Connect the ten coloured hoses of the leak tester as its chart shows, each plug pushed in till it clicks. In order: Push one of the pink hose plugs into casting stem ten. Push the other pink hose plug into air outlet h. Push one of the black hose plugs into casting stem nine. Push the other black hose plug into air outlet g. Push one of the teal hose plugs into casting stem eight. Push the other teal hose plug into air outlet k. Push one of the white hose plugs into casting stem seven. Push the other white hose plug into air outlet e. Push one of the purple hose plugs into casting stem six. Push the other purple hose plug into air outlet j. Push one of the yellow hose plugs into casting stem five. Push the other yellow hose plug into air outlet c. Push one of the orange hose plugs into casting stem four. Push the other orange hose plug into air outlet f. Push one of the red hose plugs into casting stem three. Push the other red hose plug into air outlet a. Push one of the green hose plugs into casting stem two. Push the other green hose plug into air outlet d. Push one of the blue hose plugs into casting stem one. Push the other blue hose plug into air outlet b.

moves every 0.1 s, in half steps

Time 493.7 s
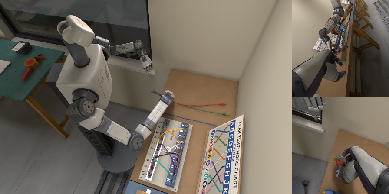C554 R512788448474595516551500586002t518535606i521557608m507545562r490543556l478542551e464749356 L489771499533592479489526596010t515471624i516435626m506457574r490460566l478461559e391742533

B500500445
B500500459
B500500477
hold
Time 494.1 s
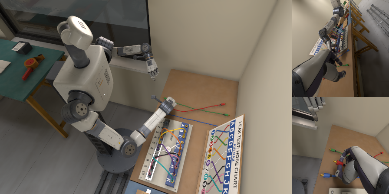C554 R513788436475595519560499580002t519535605i520557608m507545562r490543556l478542551e455749349 L496771489531592476499526597010t515471624i516435626m506457574r490460566l478461559e405742533

hold
hold
hold
Rt503511495i500488493
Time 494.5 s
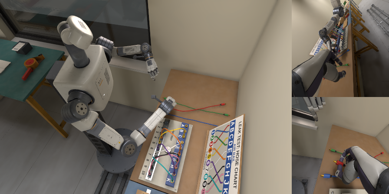C554 R513788437475595519559500580002t519535605i521557608m507545562r490543556l478542551e455749349 L496771490531592476499526597010t515471624i516435626m506457574r490460566l478461559e405742533

hold
Ri499487492
Rt504512494i495487491
hold
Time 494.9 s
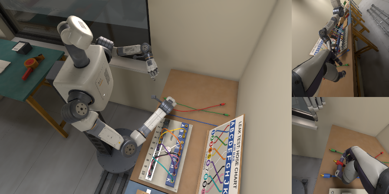C554 R513788437475595519560500580002t520534606i518557607m507545562r490543556l478542551e455749349 L496771490531592476499526597010t515471624i516435626m506457574r490460566l478461559e405742533

Ri501489493
hold
hold
R500484494499496492500 L511500496502498501500t500504500i500496500
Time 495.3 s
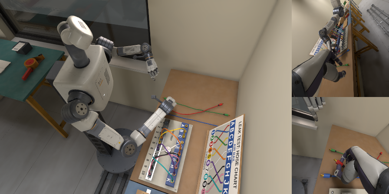C554 R513788436476595519559500580002t522534606i519557607m507545562r490543556l478542551e455749349 L496771490531592476499526597010t515471624i516435626m506457574r490460566l478461559e405742533

R501468487499490483500 L522500493502496504500
R502448480498484475500 L535500488502496507500
R503438476498480469500 L542500486503494508500t500502500i499498500
R503432476498478466500t499512494 L549500484505494510500
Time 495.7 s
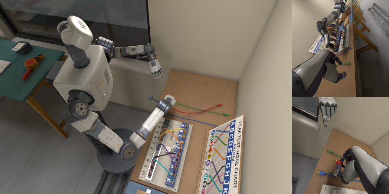C554 R514777432492598516549491587002t522534606i519557607m507545562r490543556l478542551e456747343 L503771487527594478494524597016t515475624i515431626m506456574r490460566l478461559e411743534

R503430473496478465500 L556498482505492510500
R501430474496478465500 L560498481505492510500
R503434473498478463500 L561500479505492512500
R503436473498476463500 L561500479505492512500
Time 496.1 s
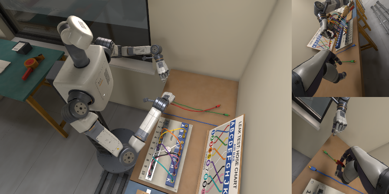C554 R516764427514598514532482593002t520534606i519557607m507545562r490543556l478542551e457743335 L514771484520596483487520597016t515475624i515431626m506456574r490460566l478461559e425743536

R502438470499476465500 L563500480505490512500
R503442473498478466500 L561500479505490510500
R503446473498478466500 L561500479505492510500
R503452473498478463500 L563500480506492511500
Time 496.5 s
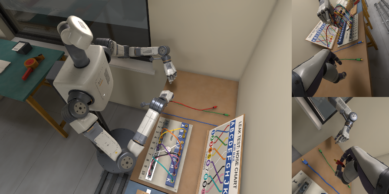C554 R517752422535592516512478597002t520534606i519557607m507545562r490543556l478542551e457739327 L526771480514598487480515597016t515475624i515431626m506456574r490460566l478461559e440743534

R504456471498478463500 L563500480505492512500
R502462470498478463500 L564500479505490512500
R502464470496478465500 L562500478504492511500
R502470470496478465500 L561498479505492510500
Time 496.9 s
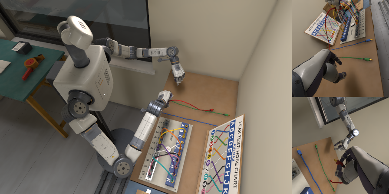C554 R518744416554582521493480598002t520534606i519557607m507545562r490543556l478542551e454735319 L538772476506599491474511596016t515475624i515431626m506456574r490460566l478461559e455743528

R504472471498478463500 L561500479506492511500
R505476470499478465500 L561500479506490511500
R505478470499478465500 L558500479505492510500
R505478470498476463500 L556500482505492510500
